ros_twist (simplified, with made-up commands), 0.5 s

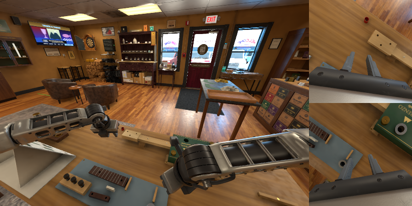R 348 -5 106, 28 23 -93, 65 -76 0, 44. L 508 321 113, 41 8 -91, 21 -98 0, 35. Base. Camera 130 17 515, 88 16 -44, 18 -98 0

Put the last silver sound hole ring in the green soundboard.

right_twist: {linear: {x: -0.139, y: 0.085, z: -0.053}, angular: {x: 0.01, y: 0.00, z: 0.35}}
right_gripper: {position: 0.050}
left_twist: {linear: {x: 0.000, y: 0.000, z: 0.000}, angular: {x: 0.00, y: 0.00, z: 0.00}}
left_gripper: {position: 0.035}
cmd_vel: {linear: {x: 0.000, y: 0.000}, angular: {z: 0.000}}
